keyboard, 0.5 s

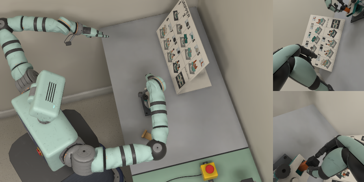R -55 1711 873, 0 100 0, -20 0 98, 15, tips 13 20 104, 13 59 105, 5 37 62. L -310 1615 1116, 32 89 33, -94 26 22, 61, tips 13 11 103, 13 -89 104, 5 -37 63. Base. Camera 1838, -6 89 44, 100 7 0

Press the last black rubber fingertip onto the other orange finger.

R> d32 r29 s54 i3 e7 l5 L> x1
